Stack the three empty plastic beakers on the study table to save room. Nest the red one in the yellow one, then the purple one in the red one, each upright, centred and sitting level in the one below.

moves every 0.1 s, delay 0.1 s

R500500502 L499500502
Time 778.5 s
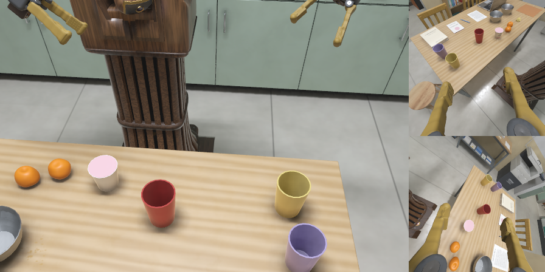C547 R435607421573564475502462408100e331566479 L563617439445566449423484562100e535534471

L497501499
R501499502 L491504494500499500500
L480509486500498499500
L469514477499497499500
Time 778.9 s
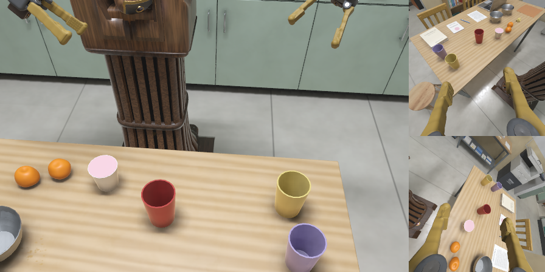C547 R435607421573564475502462408100e331566479 L562618438445566449423484562100e535534471

R500499502 L459518470499496498500
L453521465499495498500e459508474
L450523463499494497500e455511472
L449524462499493497500e453513473
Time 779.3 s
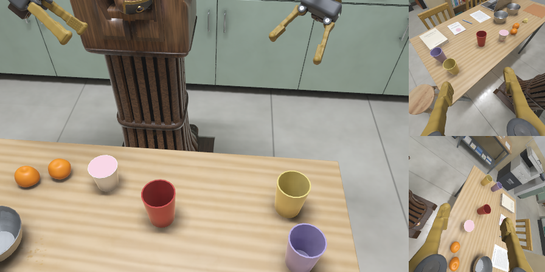C547 R435607421573564475502462408100e331566479 L549624428449567446420487559100e526533467

L448525462499493497500e453515475
L448524462499493498500e452517476
L448524462498493498500e451519477
L448524461498492497500
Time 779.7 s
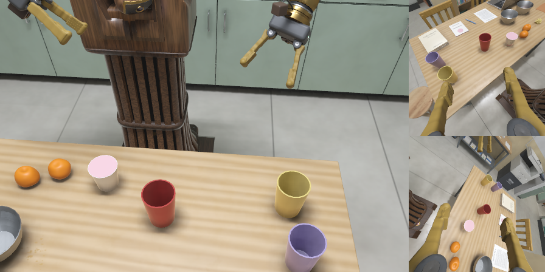C547 R435607421573564475502462408100e331566479 L533632415455568442416489553100e512536461

L447525461498492497500
L447525461498492497500e462519487
L447524461498493498500e475515490
L447524461498493498500e487512491
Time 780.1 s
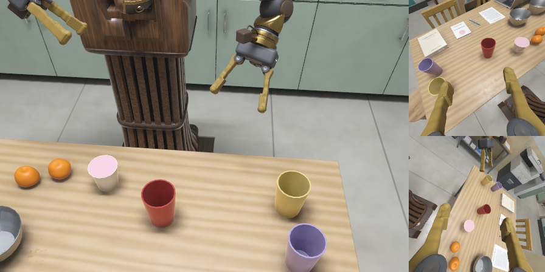C547 R434607421573564475502462408100e331566479 L517640402462568437411493546100e498540457

L447523461498493498500e489515488
L447523461499493498500e489519485
L446524461499493498500e487523481
L446524460499493498500e482529479
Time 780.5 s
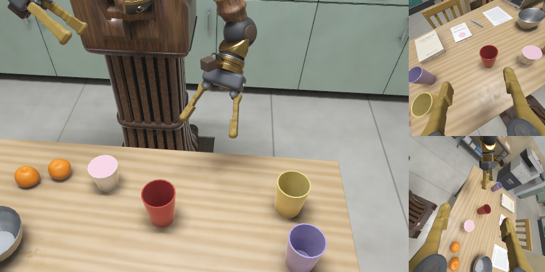C547 R435607421573564475502462408100e331566479 L499649387470568434408497539100e492544456

L448524462498494498500e478533478
L450523464498494498500e480535478
L457521470e487533479
L466516477499496499500e495529481
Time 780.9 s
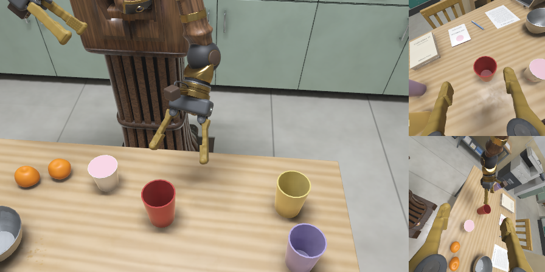C547 R434607421573564475502462408100e331566479 L483656375476568431406500533100e484551451

L478511486
L488505493
hold
hold
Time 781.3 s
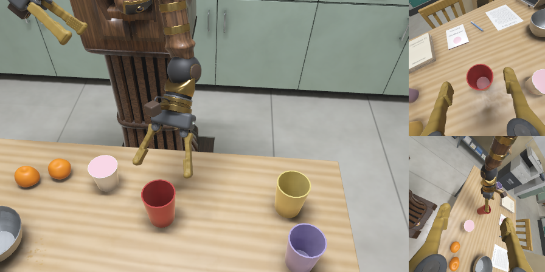C547 R435607421573564475502462408100e331566479 L478659371478568430405500531100e483555450

hold
hold
hold
hold
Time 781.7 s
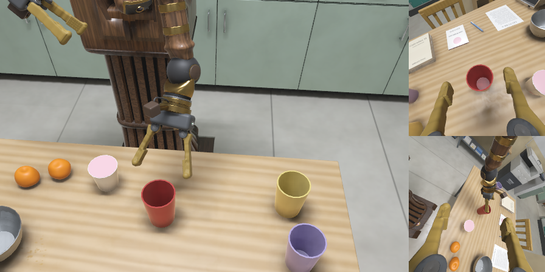C547 R435607421573564475502462408100e331566479 L478659371478568430405500531100e482555450

hold
L499499503
L499498504
hold
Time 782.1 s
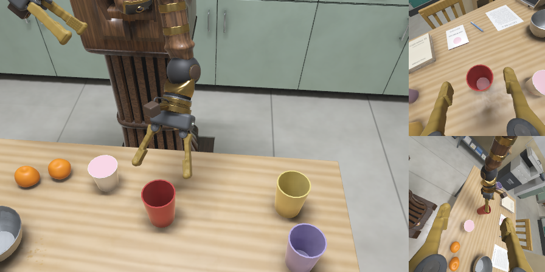C547 R435607421573564475502462408100e331566479 L478659371478568430405500531100e482555450

hold
hold
L500500501
L498505498
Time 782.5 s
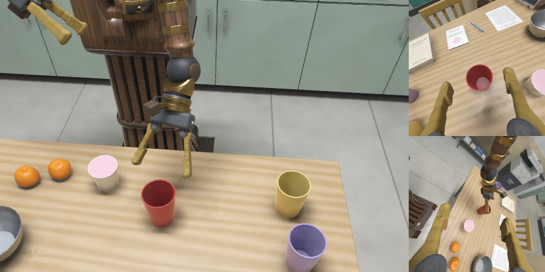C547 R435607421573564475502462408100e331566479 L478659371478568430405500531100e482554450

L497512494
L495523490
L494531486
L494534486
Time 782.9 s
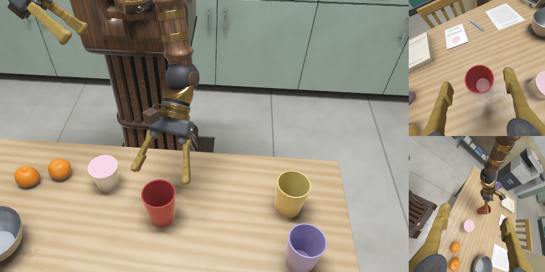C547 R435607421573564475502462408100e331566479 L477664369478568430405500531100e482558448

L494532488
L495526492
L496520494
hold
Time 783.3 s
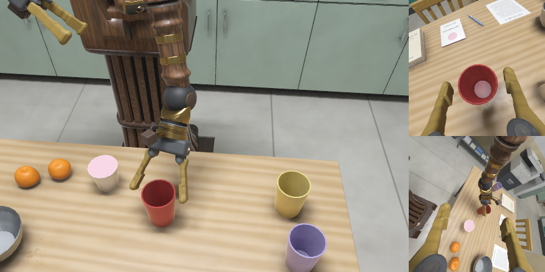C547 R435607421573564475502462408100e331566479 L476673364478568430405500531100e481568443

L498506500
hold
hold
hold
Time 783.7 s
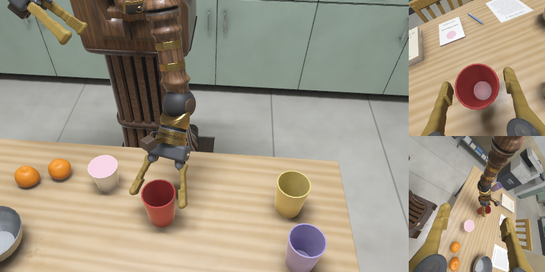C547 R435607421573564475502462408100e331566479 L475676363478568430405500531100e480571442

L499499502500500500470
hold
hold
hold
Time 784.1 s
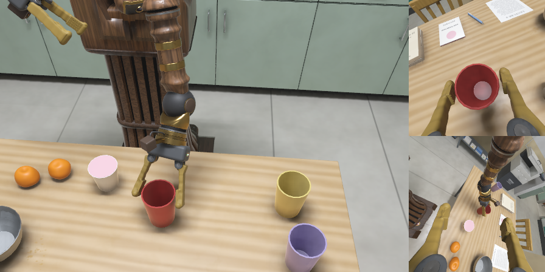C547 R435607421573564475502462408100e331566479 L475676363478568430405501531078e480571442

hold
hold
L499499502500501501492
hold
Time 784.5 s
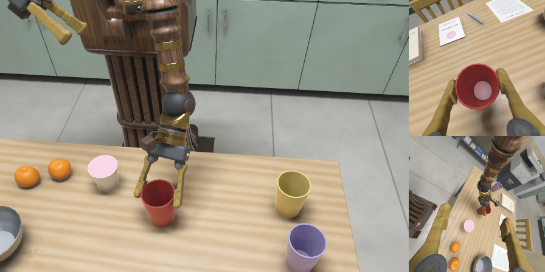C547 R435607421573564475502462408100e331566479 L475676363478568430405500531076e480571442

hold
L499500502500500500500
hold
hold
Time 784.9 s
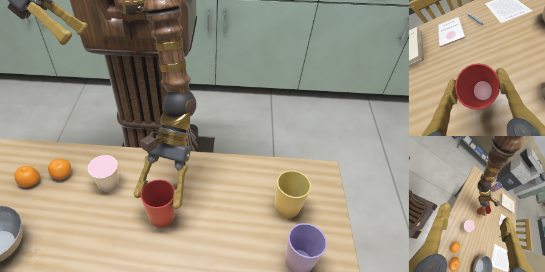C547 R435607421573564475502462408100e331566479 L475676363477568430405500531076e481571442

L500499503
hold
hold
hold
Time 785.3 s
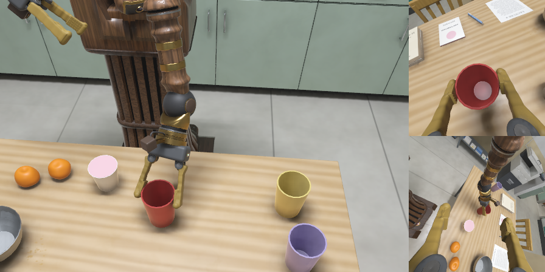C547 R435607421573564475502462408100e331566479 L475676363478568430405500531076e481571442

L499492502
L499483502
L499468502
L501456503500499500500
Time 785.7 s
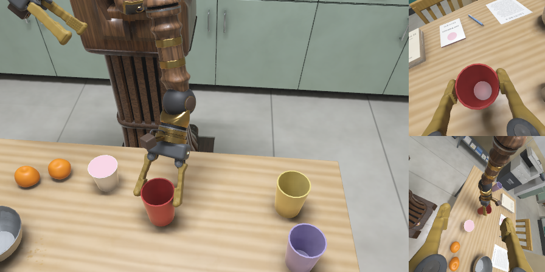C547 R435607421573564476502462408100e331566479 L475673363478568430405500531076e481569442

L505445503500496500500
L509439503500494501500
L515441503500492501500
L521447503500492501500
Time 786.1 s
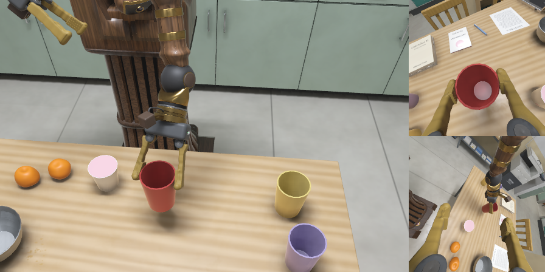C547 R434607421573564476502462408100e331566479 L477657363481568429404500526076e483557448

L521460504500493500500
L519472504500495500500
L512484503
L507492502500498500500
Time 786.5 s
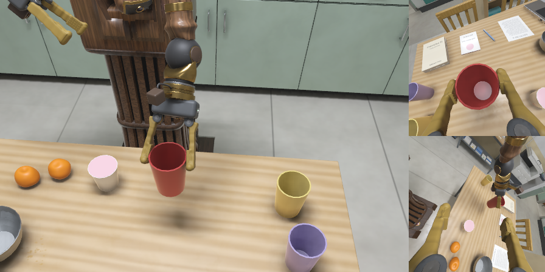C547 R435607421573564476502462408100e331566479 L484644364486568428402500519076e487547454

hold
hold
hold
hold
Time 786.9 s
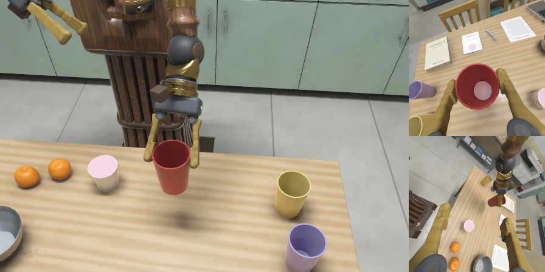C547 R435607421573564476502462408100e331566479 L485643364487568428402500518076e488545455

hold
L507499503500499500500
L516499504500498500500
L531499505500496500500
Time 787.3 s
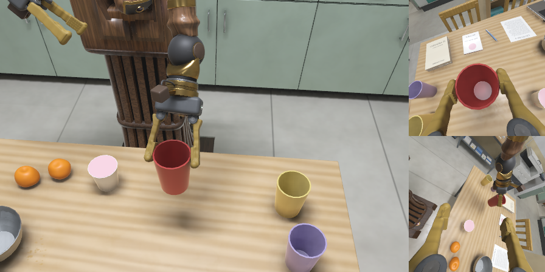C547 R434607421573564475502462408100e331566479 L486643364487568428402500517076e488545455

L543499506500494500500e522507486
L557498506500491500500e524507486
L565498507500489500500e527507486
L571498508500487500500e530508486
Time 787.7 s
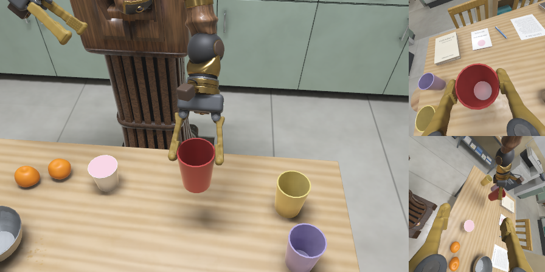C547 R435607421573563475502462408100e331566479 L500643365492568427401500511076e493544455

L574499509500486500500e528509485
L575499509501486500500e529510485
L575499509501486500500e532511485
L574500508500487499500e536513486
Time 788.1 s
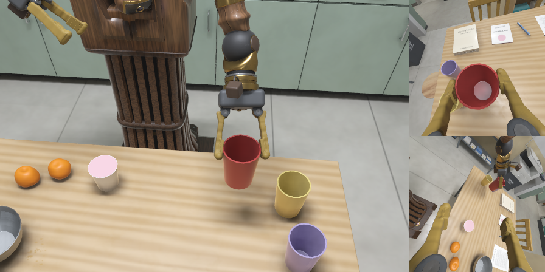C547 R435607421573563475502462408100e331566479 L523643367503568427400500496076e501544453

L572503508500488499500e539515486
L563507508500490499500
L552511507500492500500
L536516506500494500500
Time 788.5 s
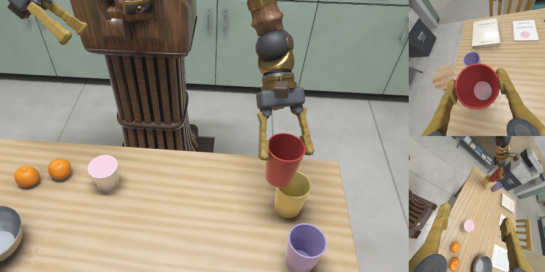C547 R435607421573564475502462408100e331566479 L546644369513568428402500483076e514546451

L521519504
L510521503
L503522502
L501523502
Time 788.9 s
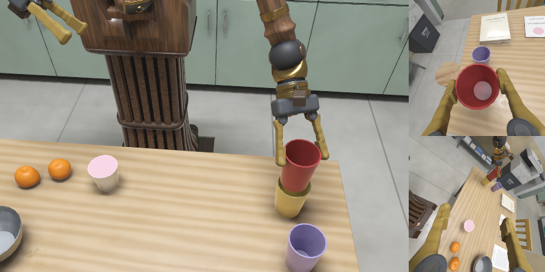C547 R435607421573564475502462408100e331566479 L552650370515568429402500480076e516549448

L500523502
L500522502
L499520503
L499513502
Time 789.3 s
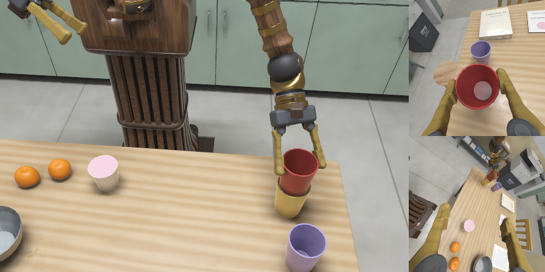C547 R435607421573564475502462408100e331566479 L552657370515568429402500480076e515555444

hold
L500503502
hold
hold
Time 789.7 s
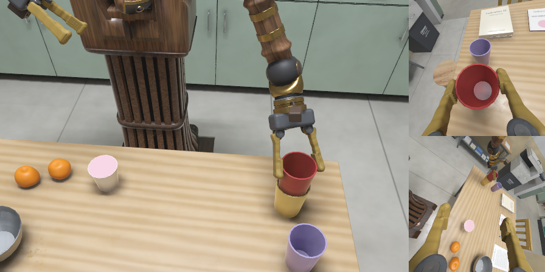C547 R434607421573563475502461408100e331566479 L552659370515568428402500480076e514558442

L500503502500501500524
hold
hold
L500498502500500500500
